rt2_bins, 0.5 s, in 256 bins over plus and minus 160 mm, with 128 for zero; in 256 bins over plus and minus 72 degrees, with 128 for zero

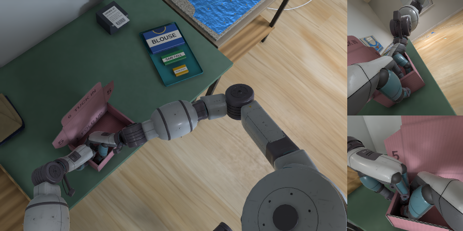R 743 142 24, -8 60 -79, 100 10 -3, 11, tips 20 37 152, 23 82 154, 9 54 86. L 737 158 43, 5 -20 -98, -12 97 -20, 0, tips 23 -42 153, 25 -68 152, 9 -57 76. Base. Camera 312 320 1509, 20 -35 -91, -71 -70 11

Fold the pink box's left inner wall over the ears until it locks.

0 128 128 128 128 128 128 222 128 127 128 128 128 128 128 129 131 128 128 128 128 128 128 255 128 129 128 128 128 128 128 128 128 128 128 128
